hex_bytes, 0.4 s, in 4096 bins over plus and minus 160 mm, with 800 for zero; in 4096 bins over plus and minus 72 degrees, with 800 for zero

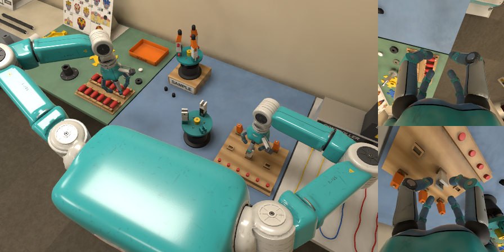R 236 831 480, -1 100 0, -85 -1 53, 45, tips 0 -29 124, 30 0 123, 0 29 123, -29 0 123. L -304 708 683, 0 100 0, 48 0 -88, 44, tips 0 29 123, 29 0 123, 0 -29 123, -29 0 123. Base. Camera 932, -2 82 57, 100 2 0

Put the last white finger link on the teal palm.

80F80685C800800800A45800800800800800800800800800800800800800800800800800800A5B800800800800800800800800800800800800800800800
